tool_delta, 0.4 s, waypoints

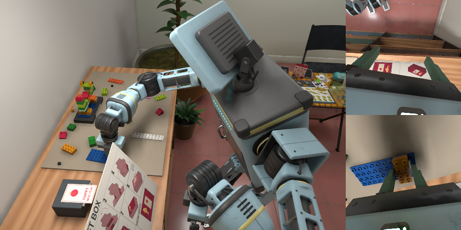R -250 931 724, 0 100 -1, 98 0 -20, 39. L 83 758 364, -1 100 0, -24 0 -97, 110. Base. Camera 963, 1 68 73, 100 -1 0

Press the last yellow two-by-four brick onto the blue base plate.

R499500376 L500500500
